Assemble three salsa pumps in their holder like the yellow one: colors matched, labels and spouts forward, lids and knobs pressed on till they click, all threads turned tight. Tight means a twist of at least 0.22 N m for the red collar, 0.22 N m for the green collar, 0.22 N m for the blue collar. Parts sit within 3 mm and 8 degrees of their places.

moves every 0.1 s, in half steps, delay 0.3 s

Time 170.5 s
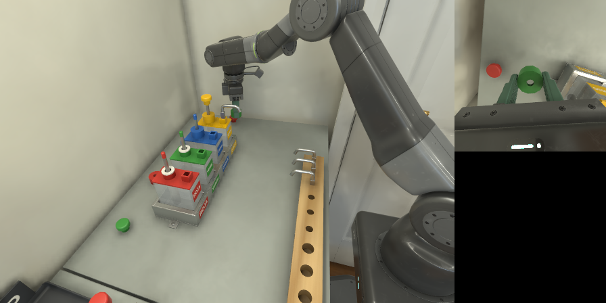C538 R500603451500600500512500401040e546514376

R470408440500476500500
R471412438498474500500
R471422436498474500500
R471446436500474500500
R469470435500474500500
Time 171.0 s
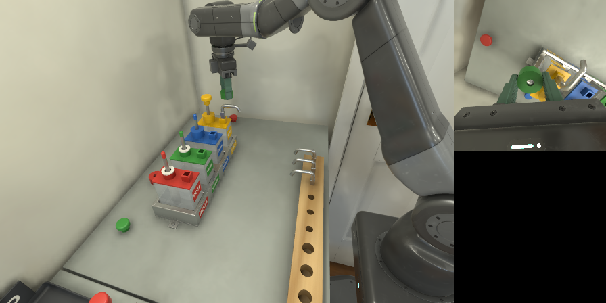C538 R492579435500600500534500406040e548506363

R463488426500470500500
R458498415500464500500
R456502407500462500500
R456502407500462502500
R456504409498462502500
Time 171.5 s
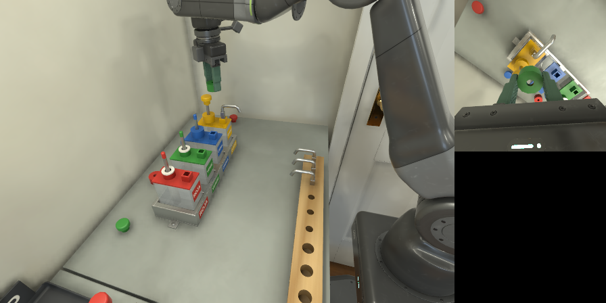C538 R483571419500600500555500417040e548501353

R458506409498462500500
R457508411500462500500
R458510415500464500500
R469520435500474502500
R483528460500484502500
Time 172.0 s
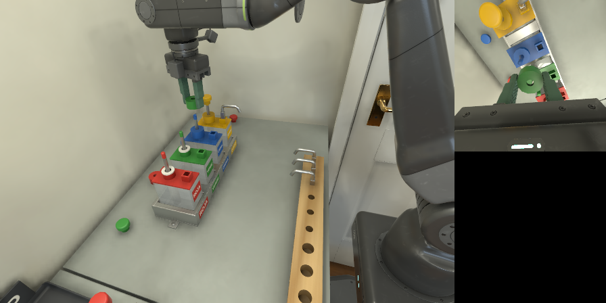C538 R469573393500600500583500445040e546499342

R495518483
R501506496500498500500
R502500498
hold
R502500500
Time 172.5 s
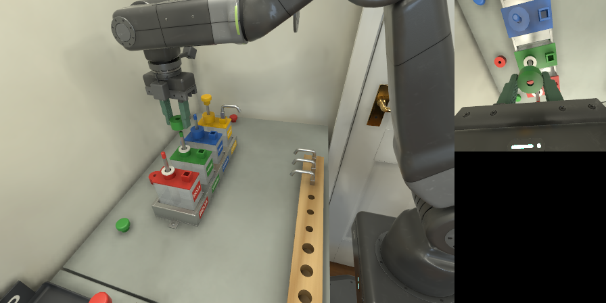C538 R464578383500600500590500457040e544500338

R502516500
R502534500
R502540500
R502536500
R502536500
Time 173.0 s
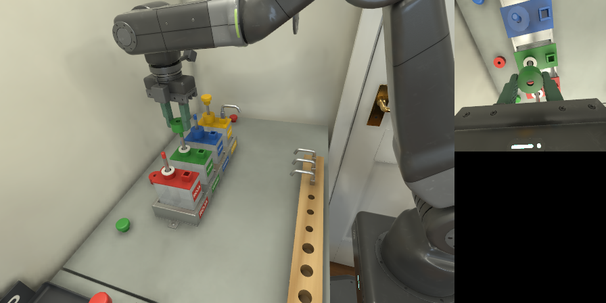C538 R464583383500600500590500457040e543500339

R502536500
R502534500500506500500
R502528498500514500500
R502522498500524500500
R502514498500534500500
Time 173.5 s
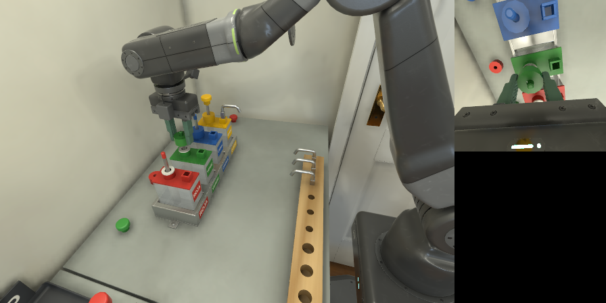C538 R464592383500600500589500454040e540502340

R500508500500538500500
R500506500500536500500
R502506500500528500500
R502504498500520500500
hold
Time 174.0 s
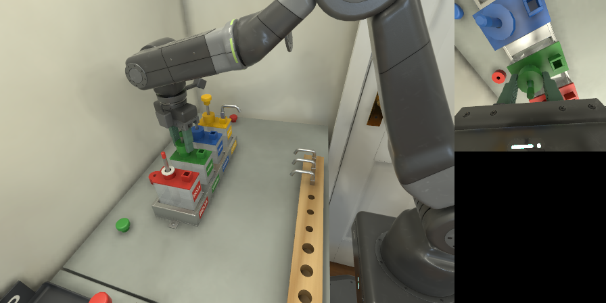C538 R464596383500600500571500429040e539503340

hold
R502498500500500500500
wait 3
R502504498500516500500
R502510498500536500500
R502508498500564500500
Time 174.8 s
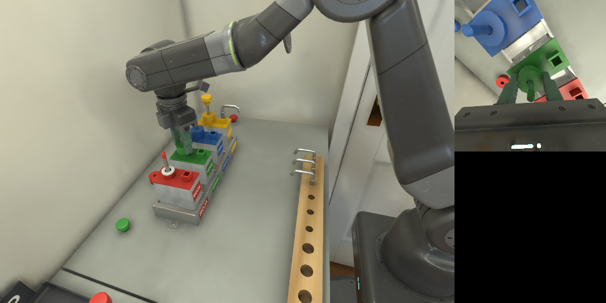C538 R464597384500600500566500425040e538503340

R502502498500588500500
R502502498500600500500
R502502498500602500500
R502502498500602500500
R502502498500604500500
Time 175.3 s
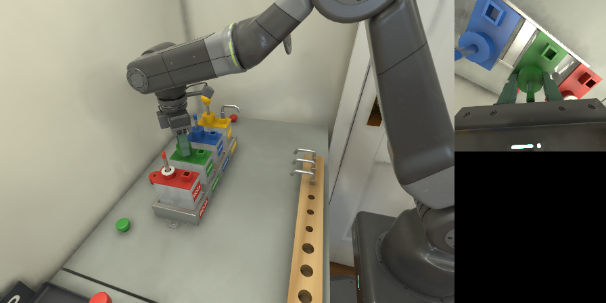C538 R464598383500600500519500402040e538504341

R502502498500604500500
R502502498500604500500
R502502498500604500500
R502502498500602500500
R502500498500602500500
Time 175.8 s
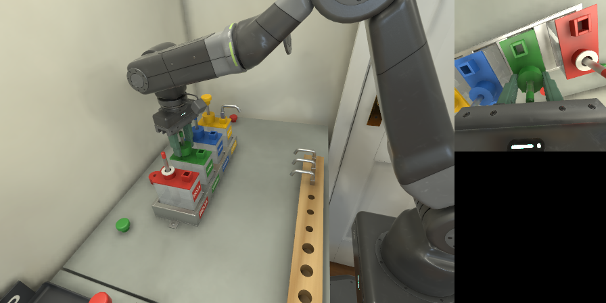C538 R464598384500600500431500427040e538504341

R502500498500604500500
R502500498500604500500
R502500498500602500500
R502500498500602500500
R502500498500602500500
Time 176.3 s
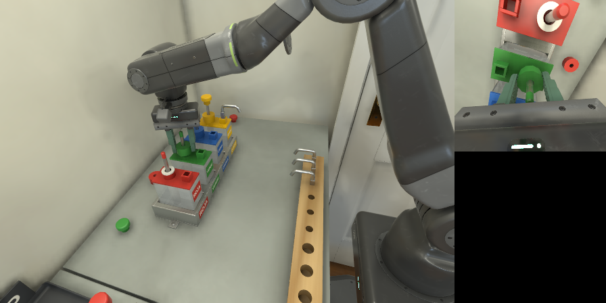C538 R464598384500600500403500523040e538504340

R502500498500602500500
R502500498500602500500
R502500498500604500500
R502500498500596500510
R502500498500560500509
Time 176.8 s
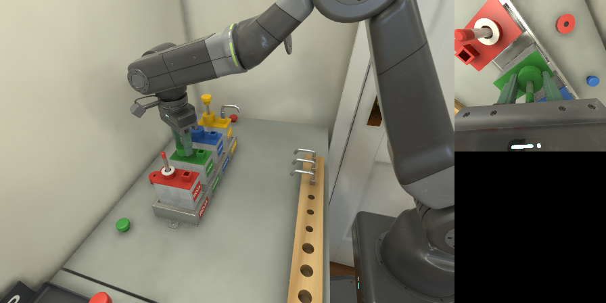C538 R464598384500600500462500592040e538503340

R502500498500522500500
hold
hold
R502498498500500500500
hold
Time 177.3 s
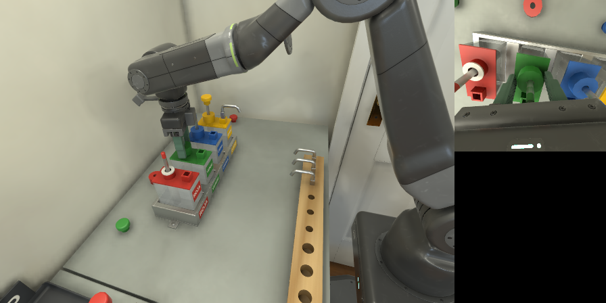C538 R464598383500600500507500600049e538503340

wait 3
R502498500500454500500
R502498500500408500500
R502498500500390500500
R500498498500390500500
R500498498500390500500
R502498498500390500500
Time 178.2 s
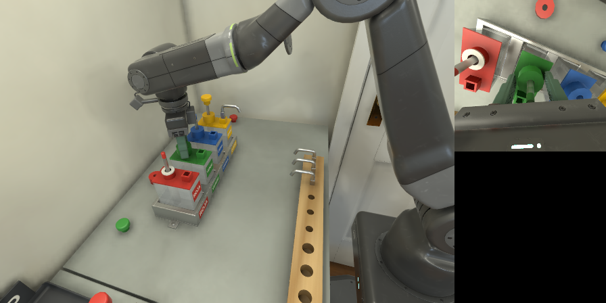C538 R464598383500600500456500590049e538503340

R502498500500388500500
R502498500500388500500
R502500498500390500500
R502500498498390500500
R502498498500388500500
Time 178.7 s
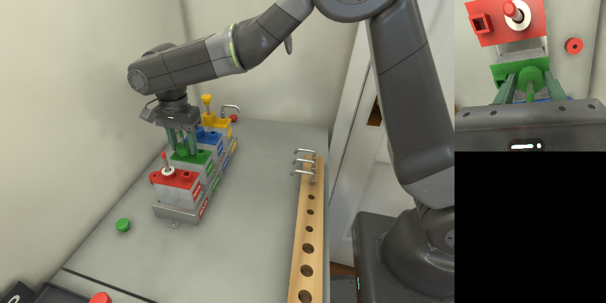C538 R464598383500600500400500508049e538503340

R502498500500388500500
R502498498500390500500
R502498500500390500500
R502498498500388500500
R502498498500388500500
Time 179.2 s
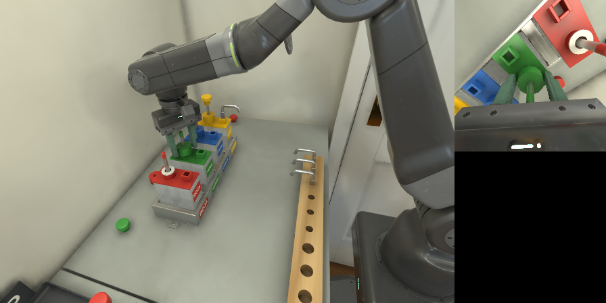C538 R464598383500600500433500425049e538503340

R500500498500390500500
R502500500500390500500
R502498500500388500500
R502498498500388500500
R502498498500390500500
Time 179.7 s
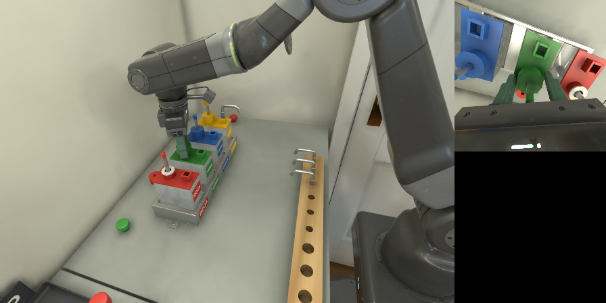C538 R464598383500600500529500404049e538504340

R502498498500390500500
R502498500500388500500
R502498500500388500500
R502500498500390500500
R502500498500390502500
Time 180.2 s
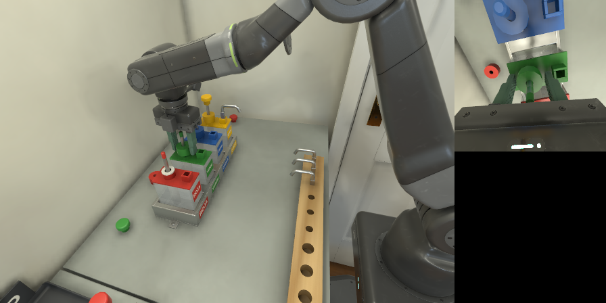C538 R464598383500600500597500476049e538504340

R502498498500388502500
R502498500500396500500
R500498500500436500500
R500498498500476500500
R502498498
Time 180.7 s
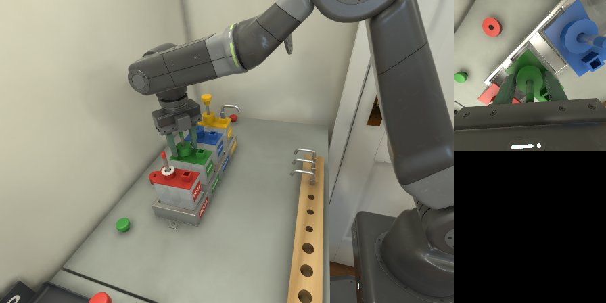C538 R465598383500600500565500576049e538503340

R502498498500500500476
hold
hold
hold
hold
